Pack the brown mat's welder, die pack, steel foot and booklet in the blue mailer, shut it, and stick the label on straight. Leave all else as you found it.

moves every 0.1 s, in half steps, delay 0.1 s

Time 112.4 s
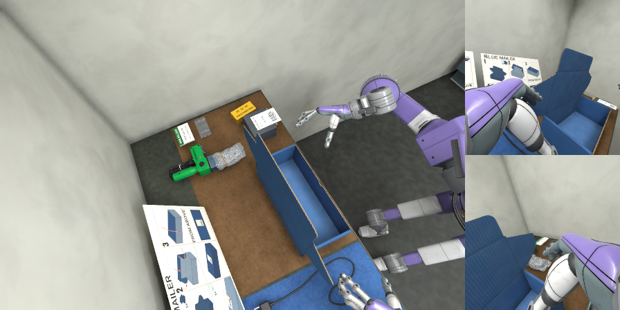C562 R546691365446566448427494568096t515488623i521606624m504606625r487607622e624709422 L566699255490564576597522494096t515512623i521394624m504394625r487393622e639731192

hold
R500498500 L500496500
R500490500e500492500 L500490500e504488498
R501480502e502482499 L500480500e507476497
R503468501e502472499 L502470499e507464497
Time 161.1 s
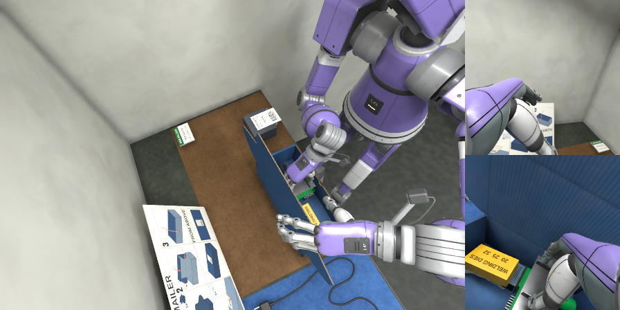C562 R535719330507599488410501456060t515509625i521584625m504584625r488584622e554706414 L522635286456564563589522540096t515512623i521394624m504394625r487393622e621660273

R500554500
R500544500
R501530502
R501522502
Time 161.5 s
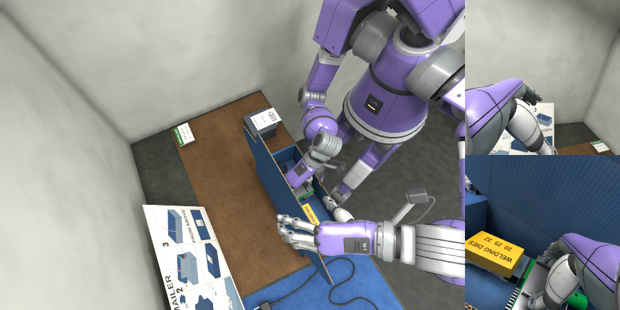C562 R535730329506599488410500456060t515509625i521584625m504584625r488584622e556707418 L522635286456564563589522540096t515512623i521394624m504394625r487393622e621660273

R500512500
hold
hold
Rt500525496i500486499m500492499r500496500
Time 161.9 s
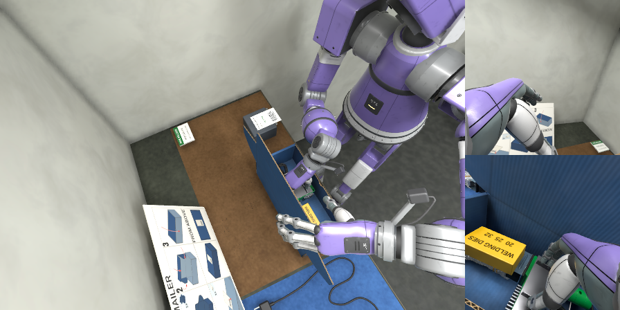C562 R535733330506599488410500456060t515509625i521584625m504584625r488583622e556707419 L522635286456564563589522540096t515512623i521394624m504394625r487393622e621660273

Rt500509500i500495500m500497500r500499500
Rt500499500i500501500m500501500r500501500
Rt500499500i500502500r500502500
Rt500499500i500502500m500502500r500502500
R500500500t500499500i500502500m500503500r500503500
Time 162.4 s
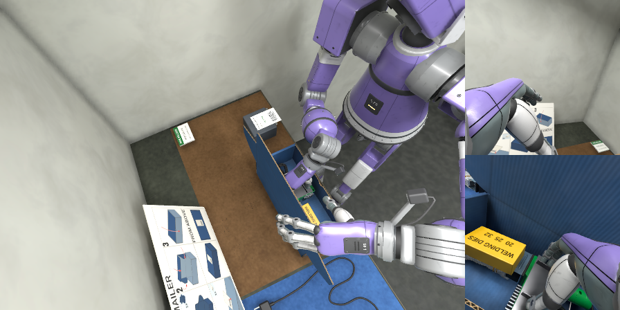C562 R535733330506599488410500456065t515506625i521586625m504585625r488585622e556707419 L522635286456564563589522540096t515512623i521394624m504394625r487393622e621660273

Rt500495500i500505500m500507500r500506500
Rt500491500i500510500m500513500r500510500
Rt500487499i500514500m500518499r500512500
Rt500491500i500509500m500518499r500510500
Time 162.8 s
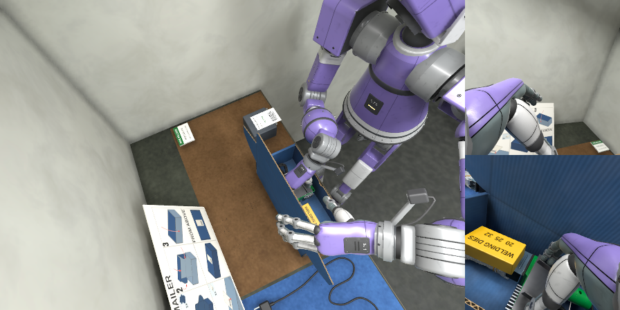C562 R535733330506599488410500456081t515499625i521595626m504595625r488594622e556707419 L522635286456564563589522540096t515512623i521394624m504394625r487393622e621660273

Rm500513499
Rm500500501
Rm500493501
hold
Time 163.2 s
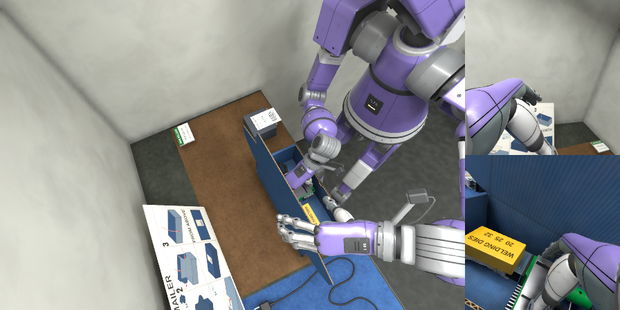C562 R535733330506599488410500456096t515492624i521601626m504607625r488601622e556707419 L522635286456564563589522540096t515512623i521394624m504394625r487393622e621660273

R500498500
R500496500m500498500
R500488500
R500468500e491498489
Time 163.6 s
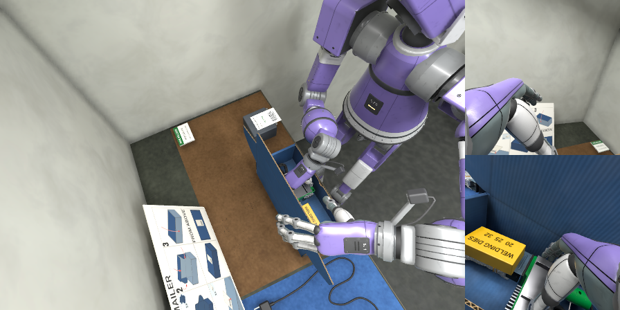C562 R535732330506599488410500456094t515492624i521601626m504602625r488601622e556707419 L522635286456564563589522540096t515512623i521394624m504394625r487393622e621660273

R500446500e487496480
R499426498e486494469
R501412497500498500500e486492458
R506396489493488503500e478490457
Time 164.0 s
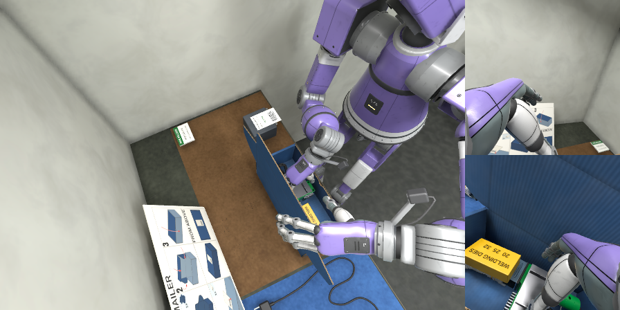C562 R535720329506599488410500456094t515492624i521601626m504601625r488601622e554706415 L522635286456564563589522540096t515512623i521394624m504394625r487393622e621660273

R510388482486476508500e471488460
R514382474480462513500e461484463
R516380467475454518500e456480465
R518380461471448519500e429468473
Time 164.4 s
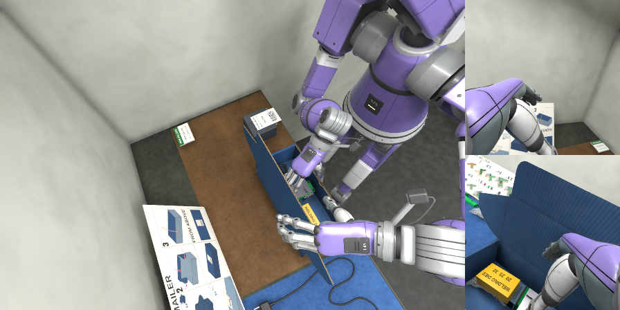C562 R537697325503597478421488439094t515492624i521601626m504601625r488601622e548704407 L522635286456564563589522540096t515512623i521394624m504394625r487393622e621660273

R516382462469448518500e389446482
R507382466470448516500e371430490
R490388472473454512500e398434493
R464394483478464505500
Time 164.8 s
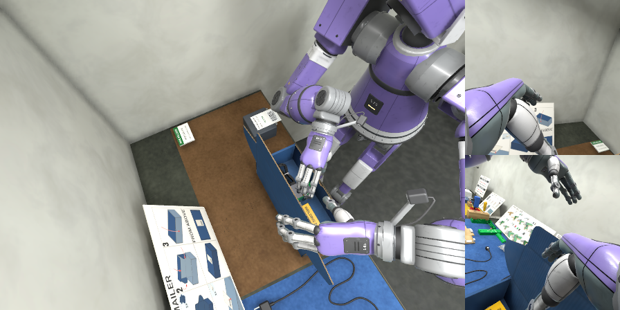C562 R539672317502591458451465421094t515492624i521601625m504601625r488601622e529694402 L522635286456564563589522540096t515512623i521394624m504394625r487393622e621660273

R437408496485476500500
R406428511494492492500
R386450525502508486500
R378472535509520481500
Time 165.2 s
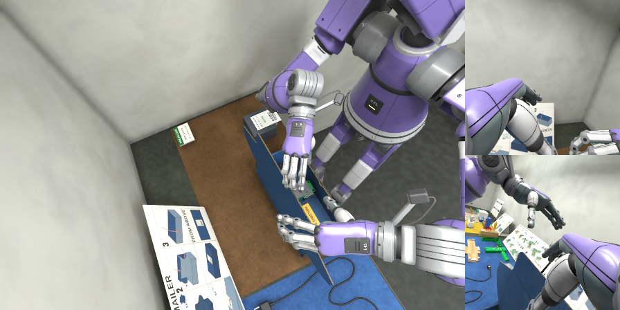C562 R525654317509587452461459418094t515492624i521601625m504601625r488601622e515683402 L522635286456564563589522540096t515512623i521394624m504394625r487393622e621660273

R377486542513526481500
R377498549513526481500
R379508552513526481500
R384520559510524482500
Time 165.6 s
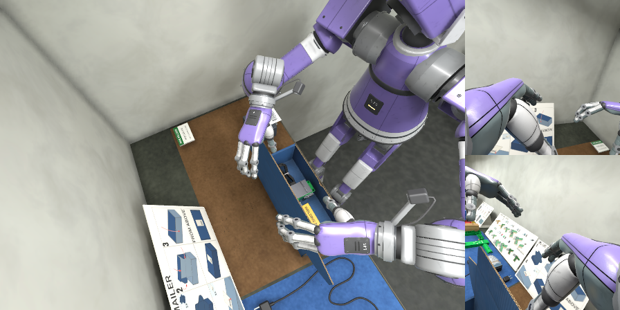C562 R500652326514590458442473423094t515492624i521601625m504601625r488601622e508676409 L522635286456564563589522540096t515512623i521394624m504394625r487393622e621660273

R388528563508522483500
R397542568505518487500
R405550571502516490500
R412562577499514494500
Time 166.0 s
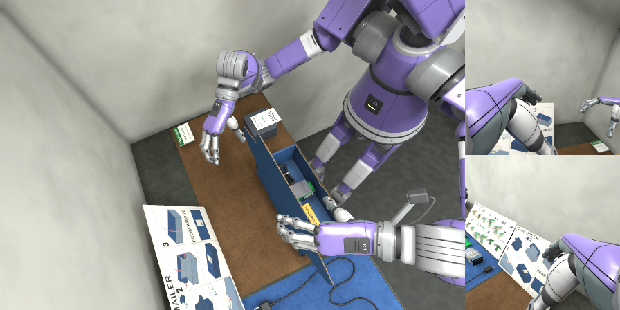C562 R477659339519590460429484431094t515492624i521601625m504601625r488601622e505675419 L522635286456564563589522540096t515512623i521394624m504394625r487393622e621660273

R421566577500512496500
R424574580503512497500
R426574579506512499500
R428576579509512500500
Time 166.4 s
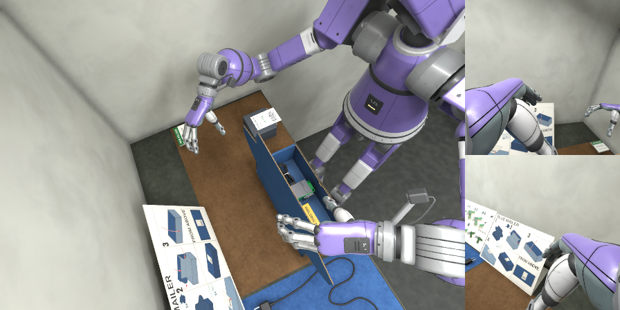C562 R460673355518589459423487437094t515492624i521601625m504601625r488601622e509679433 L522635286456564563589522540096t515512623i521394624m504394625r487393622e621660273

R432576579512512501500
R434576578517512503500
R436576577520512504500
R436578577520514506500
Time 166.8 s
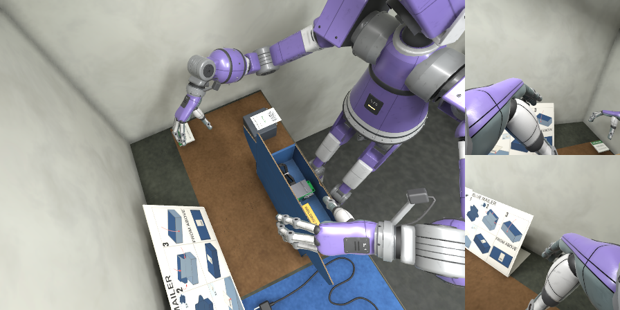C562 R445689372514593467418492443094t515492624i521601625m504601625r488601622e511679441 L522635286456564563589522540096t515512623i521394624m504394625r487393622e621660273

R436580577522514505500
R436582577525514506500
R440582575525514506500
R441584575523512507500
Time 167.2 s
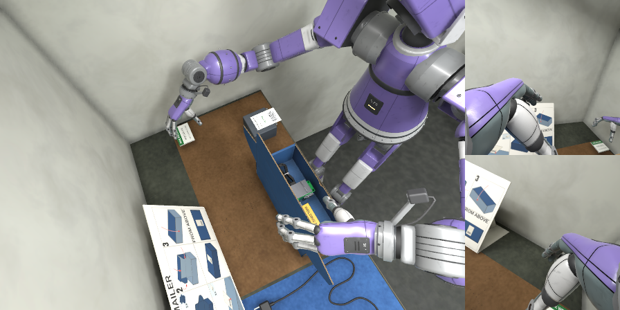C562 R432706388508598481413497450094t515492624i521601625m504601625r488601622e512678445 L522635286456564563589522540096t515512623i521394624m504394625r487393622e621660273

R441586573523512507500
R448586565521512508500
R455584555519510507500
R467572539515508504500
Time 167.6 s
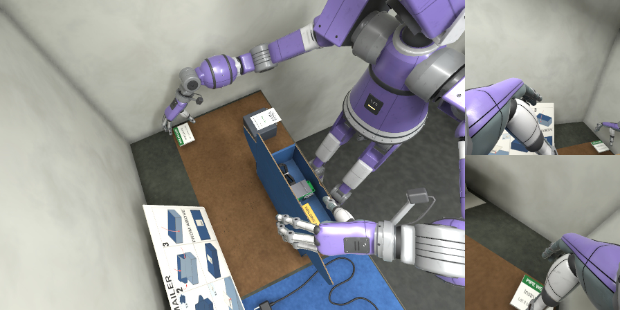C562 R420724404503600495409501457094t515492624i521601625m504601625r488601622e510677443 L522635286456564563589522540096t515512623i521394624m504394625r487393622e621660273

R480552520
R492528506503502503500
R498508501
hold
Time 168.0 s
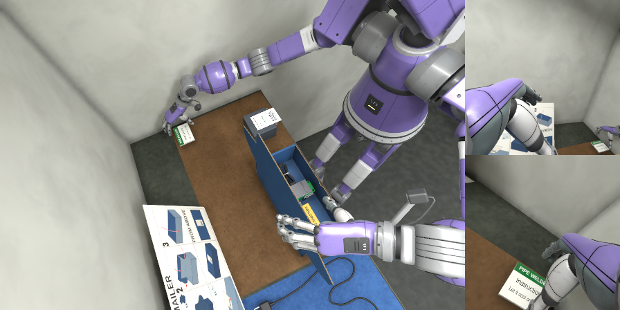C562 R416733408501600500408501460094t515492624i521601625m504601625r488601622e508676438 L522635286456564563589522540096t515512623i521394624m504394625r487393622e621660273

hold
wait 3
R499500498
hold
hold
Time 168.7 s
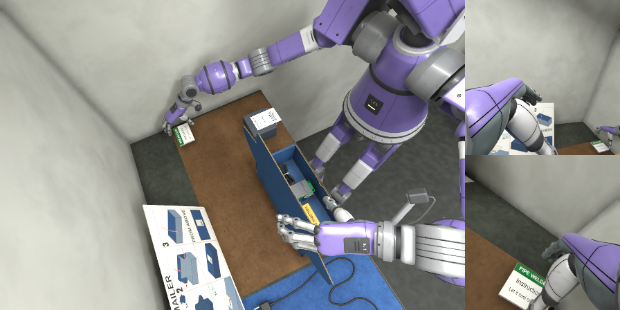C562 R416733408501600500408501460094t515492624i521601625m504601625r488601622e508676438 L522635286456564563589522540096t515512623i521394624m504394625r487393622e621660273

hold
R500518500
R501536502
R501548502
R499546503
